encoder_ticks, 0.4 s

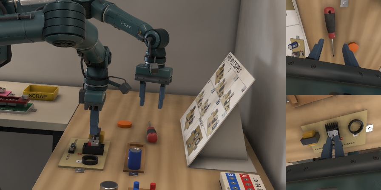R joints 104 21 -116 106 -82 66 -95, 407 -56 895, 0 0 -100, -9 -100 0, 8. L joints 102 16 -119 62 -67 74 110, 583 130 927, -1 0 -100, -94 34 1, 50. Torso joints 382. Base. Camera 425 -1329 1346, 8 96 -26, 99 -7 7
3232,2291,725,3251,1112,2803,969,8,3212,2235,692,2755,1291,2890,3294,50,382,0,0,2048

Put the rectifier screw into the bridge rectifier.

3232,2291,726,3250,1113,2803,968,5,3172,2215,668,2717,1295,2852,3479,50,382,0,0,2048
